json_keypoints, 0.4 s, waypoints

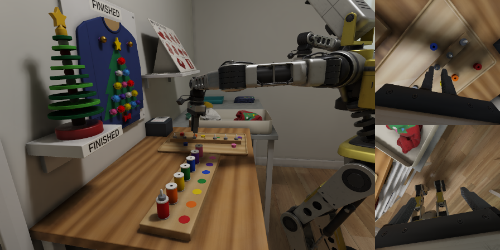R 306 -151 245, 0 0 -100, 0 -100 0, 110. L 484 430 67, 3 12 -99, 96 -29 -1, 19. Base. Camera -279 989 356, 80 -54 -27, -58 -82 -5
{"right": {"points": [306.4, -150.7, 364.8, 306.4, -85.6, 244.9, 306.4, -215.6, 244.8]}, "left": {"points": [480.9, 416.3, 186.6, 503.0, 424.7, 67.4, 465.9, 435.7, 67.6]}, "base": [0.0, 0.0, 0.000]}

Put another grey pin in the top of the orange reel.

{"left": {"points": [481.5, 416.9, 167.1, 503.6, 425.3, 47.9, 466.4, 436.4, 48.1]}, "base": [-0.1, 0.0, 0.000]}
